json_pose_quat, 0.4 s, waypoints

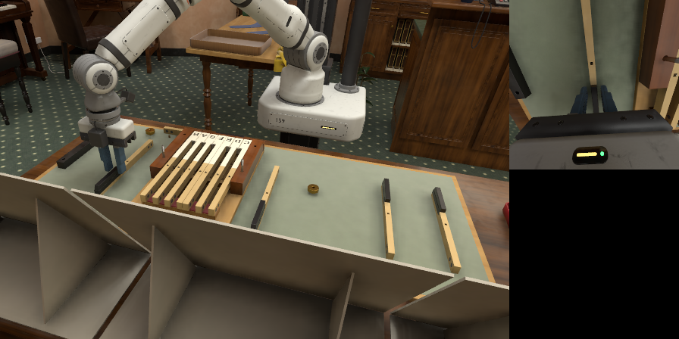R 610 -357 46, 0 1 -100, 0 100 1, 24. Base. Camera 1230 125 529, -81 -19 -55, -25 97 4
{"arm": {"position": [0.610, -0.357, 0.046], "rotation": [0.001, -0.001, -1.000, -0.004], "gripper": 0.024}, "base": [0.000, 0.000, 0.000]}

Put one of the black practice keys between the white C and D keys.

{"arm": {"position": [0.611, -0.357, 0.045], "rotation": [0.000, -0.001, -1.000, -0.004], "gripper": 0.000}}
